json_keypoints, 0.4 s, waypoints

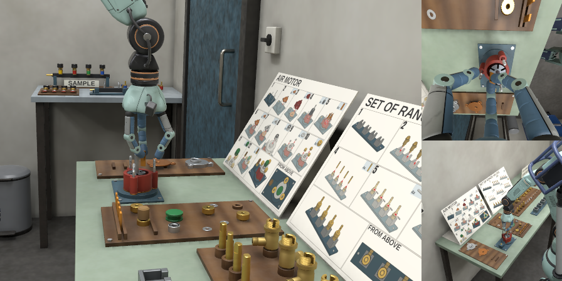R 375 20 96, 1 5 -100, -87 49 2, 17, tips 0 -34 147, 7 3 146, -7 2 146. Base. Camera 225 -1052 364, 27 94 -22, 96 -26 4
{"arm": {"points": [374.0, 13.6, 216.3, 391.1, 10.7, 96.2, 359.3, 28.6, 96.8], "thumb": [0.0, -33.8, 146.9], "index": [7.0, 2.6, 146.1], "middle": [-7.2, 2.4, 146.1]}, "base": [0.0, 0.0, 0.000]}

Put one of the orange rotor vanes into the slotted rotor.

{"arm": {"points": [373.6, 13.6, 208.4, 390.5, 11.0, 88.3, 359.6, 28.5, 88.8], "thumb": [0.0, -33.6, 146.9], "index": [-5.8, 1.2, 140.1], "middle": [6.7, 0.1, 138.9]}, "base": [-0.1, 0.1, 0.000]}
